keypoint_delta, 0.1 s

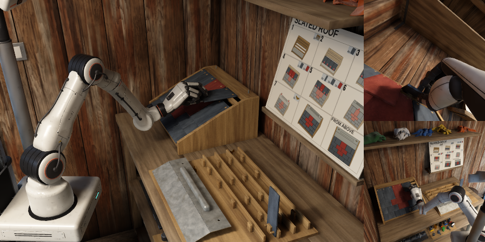R 65 727 1643, 89 31 34, 30 -95 8, 1, tips 21 53 177, 33 75 177, 9 75 176, -14 61 80, -31 59 72. Base. Camera 928, -2 46 89, 100 4 0

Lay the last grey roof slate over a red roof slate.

R501500502500504497498513496t502515495i500495499m499496498r500500499l501500500 B500500500
